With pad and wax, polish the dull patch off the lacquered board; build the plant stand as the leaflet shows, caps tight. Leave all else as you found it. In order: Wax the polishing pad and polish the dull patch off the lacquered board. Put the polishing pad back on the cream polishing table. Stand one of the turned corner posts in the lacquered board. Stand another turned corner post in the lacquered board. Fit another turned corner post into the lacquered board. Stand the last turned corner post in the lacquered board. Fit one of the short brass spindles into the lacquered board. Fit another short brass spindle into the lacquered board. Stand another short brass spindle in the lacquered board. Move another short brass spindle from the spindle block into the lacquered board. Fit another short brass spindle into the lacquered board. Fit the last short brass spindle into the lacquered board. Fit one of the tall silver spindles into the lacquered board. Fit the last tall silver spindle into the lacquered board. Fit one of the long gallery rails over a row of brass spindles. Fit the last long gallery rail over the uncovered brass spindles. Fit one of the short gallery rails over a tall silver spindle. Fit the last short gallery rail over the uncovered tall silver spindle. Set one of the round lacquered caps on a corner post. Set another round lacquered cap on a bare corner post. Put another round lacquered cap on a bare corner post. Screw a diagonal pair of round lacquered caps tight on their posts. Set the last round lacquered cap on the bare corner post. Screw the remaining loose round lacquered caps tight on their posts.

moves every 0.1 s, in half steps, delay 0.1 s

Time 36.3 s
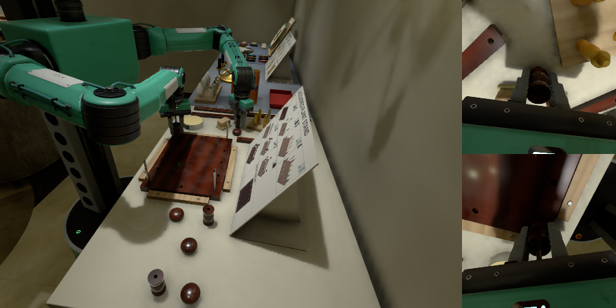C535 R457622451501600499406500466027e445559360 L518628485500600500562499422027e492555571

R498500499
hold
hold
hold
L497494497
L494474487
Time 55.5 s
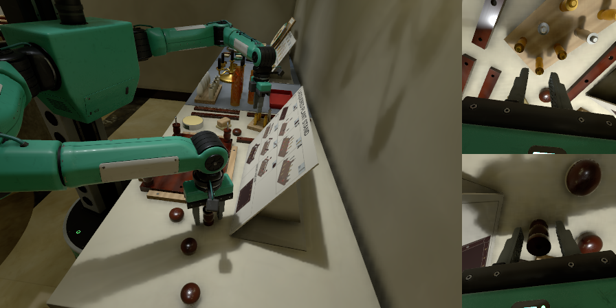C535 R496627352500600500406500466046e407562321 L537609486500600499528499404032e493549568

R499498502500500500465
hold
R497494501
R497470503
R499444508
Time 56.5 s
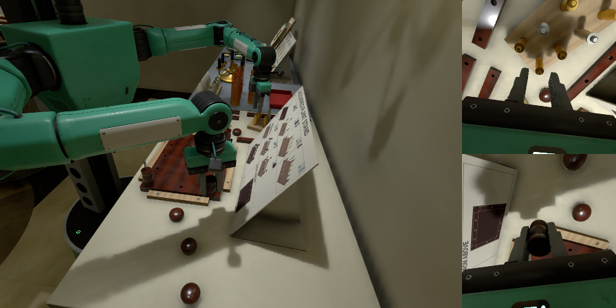C535 R496605361500600499406500466027e410554323 L537609486500600499528499404032e493549568

R505448565
R503476558e527486520
R502502543e522496516
R500510523
hold
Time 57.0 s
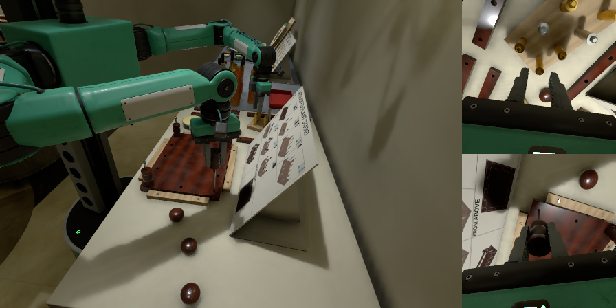C535 R498598376500600499406500465027e417549328 L537609486500600499528499404032e494548568

hold
hold
R497502501
R498508499
R498510499
R498510499
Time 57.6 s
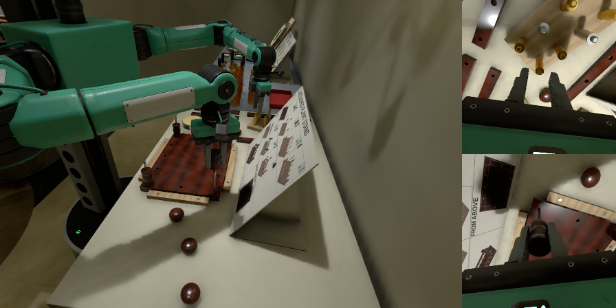C535 R498599376500600499406500465027e417550328 L537609486500600499528499404032e494549568

R497510501
R497510501
R498514499
R498516499
R498512499
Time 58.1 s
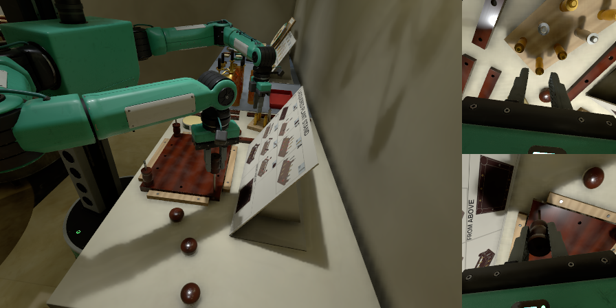C535 R498603376500600499406500465027e417551328 L537609486500600499528499404032e494549568

hold
hold
R498504499
R500502500
R499500502
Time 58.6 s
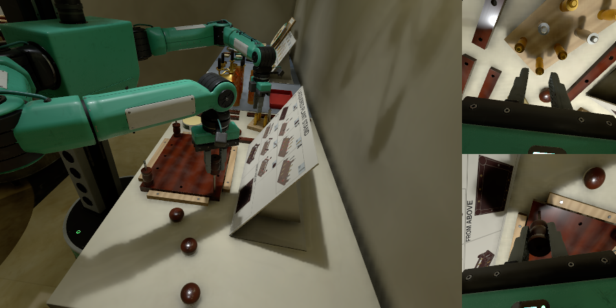C535 R498603376500600499406500465027e417552328 L537609486500600499528499404032e494549568

R499500504
R496500505
R494500504
R493500502
R494500498
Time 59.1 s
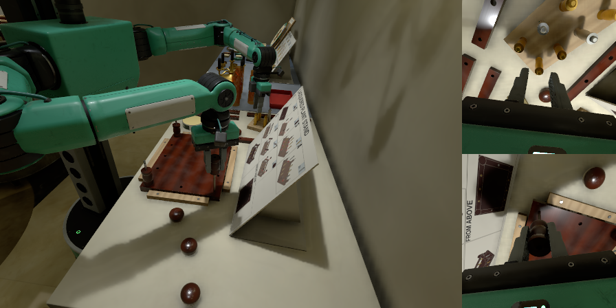C535 R498603376501600499406500466027e417551328 L537609486500600499528499404032e494549568

R495500496
R498500495
R499500496
R503500499
hold
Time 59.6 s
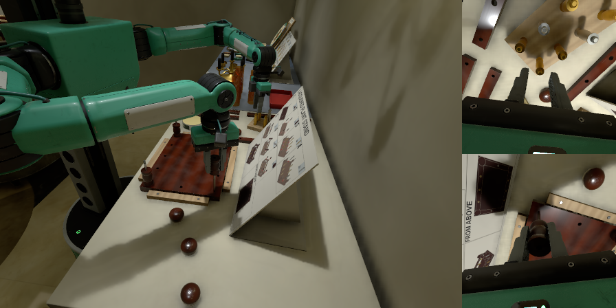C535 R498603376500600500406500465027e417552328 L537609486500600499528499404032e493549568

R501500503
hold
R497500503
R497504501
R496506501
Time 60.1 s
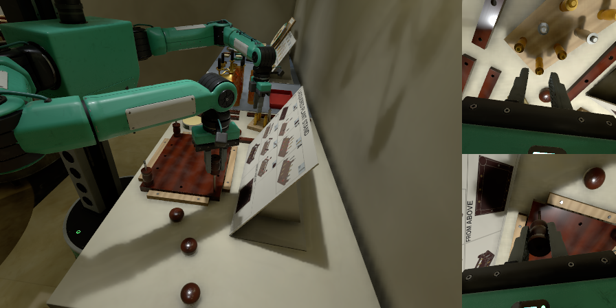C535 R498603376500600499406500466027e417552328 L537609486500600499528499404032e494549568

hold
R497508501
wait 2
R497504501
R497502501
R497500503
R496500505
R495500502
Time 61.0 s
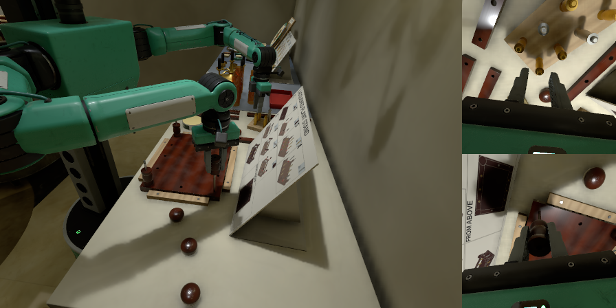C535 R498603376500600499406500466027e417552328 L537609486500600499528499404032e494549568

R493500502
R494500500
R495500496
R497500497
R499500496
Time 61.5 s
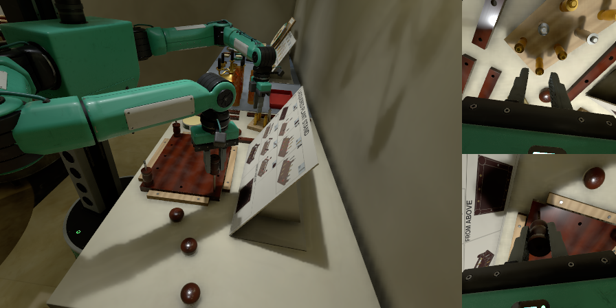C535 R497603376501600499406500465027e417552328 L537609486500600499528499404032e493549568

R503500497
R504500501
hold
R501500504
R499500504
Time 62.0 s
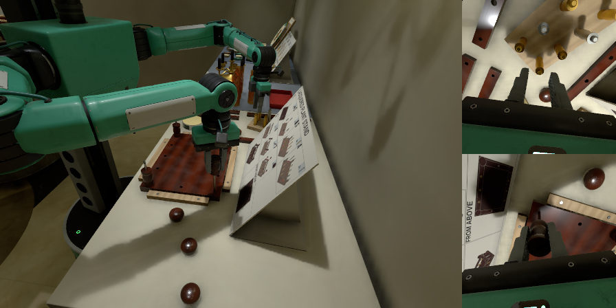C535 R498603376500600499406500465027e417552328 L536609486500600499528499404032e494549568

R497500501
R496504501
R496506501
R496508501
hold
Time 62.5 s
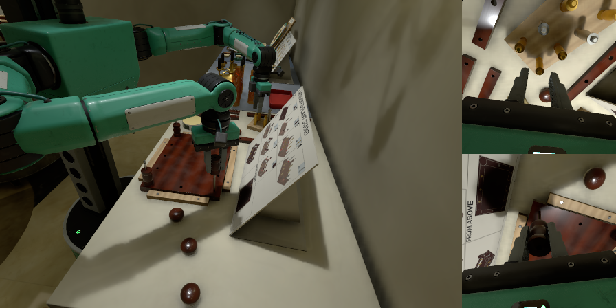C535 R498603376501600499406500466027e417552328 L537609486500600499528499404032e494549568

hold
R497496501
R497486501
R497474501
R497472501
R497482501
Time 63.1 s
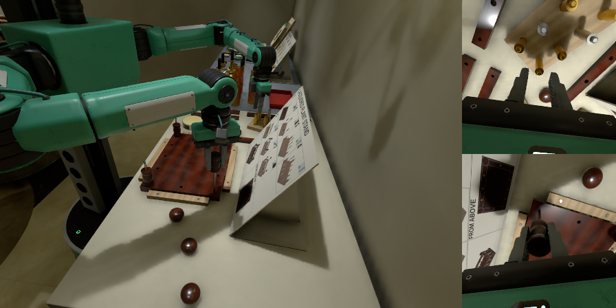C535 R498600376500600499406500465027e417551328 L537609486500600499528499404032e494549568

R498492499
hold
hold
R498502499
R498504499
R496506499
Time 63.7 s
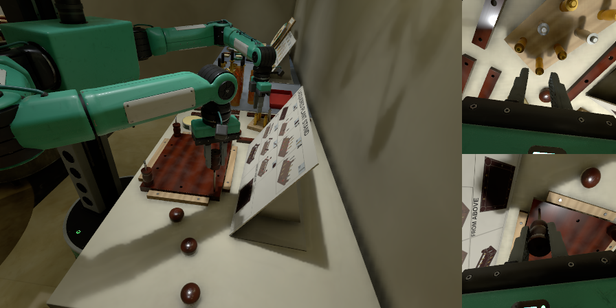C535 R498599376500600499406500465027e417550328 L537609486500600499528499404032e494549568

R496508499
R498508499
R498510499
R497514501
R497518501
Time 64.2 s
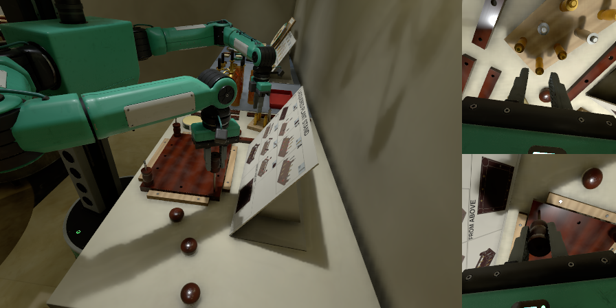C535 R498602376500600499406500465027e417551328 L537609486500600499528499404032e494549568

R498512499
R498504499
hold
hold
R497520501 L498520499
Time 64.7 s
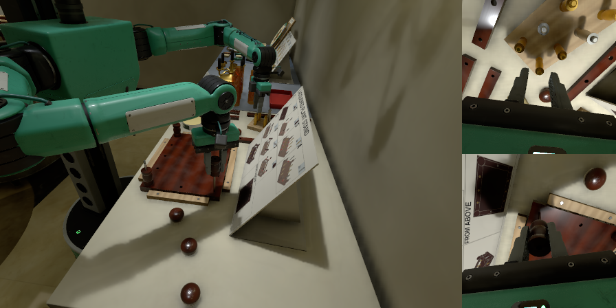C535 R498604376500600499406500465027e417553328 L537609486500600499528499404032e494549568

R497544501 L498542499
R498554499 L498552499
R498552499e504520501 L498548499
R498542499 L498536499
R497532501 L498520499501500498468
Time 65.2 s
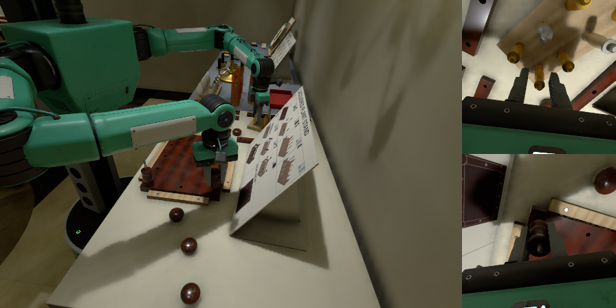C535 R498617376500600499406500466027e417557328 L537621486500600499528499404032e494553567

R497520501 L496508501
R498512499 L496500501500500500500
R498508499
R498508499500500500516
hold
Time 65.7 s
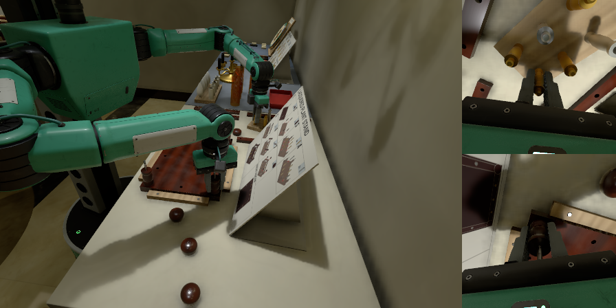C535 R498622376500600499406500466027e417560328 L537622486501600500528499404014e494554567

L498500499
hold
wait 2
L498494499
L494472498e502484494
R497494501 L486450493
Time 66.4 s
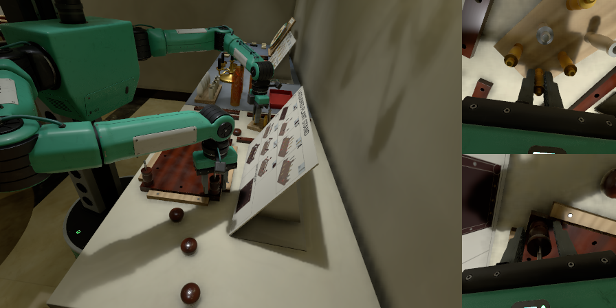C535 R498622376500600499406500466043e418560328 L537622485500600500528500404014e494554567

R496470501 L454456475
R497444497 L424476457
R496432486500502500500 L413488445
R493430470500506500500 L411492439e514490465
R486444444500512500500 L412496438
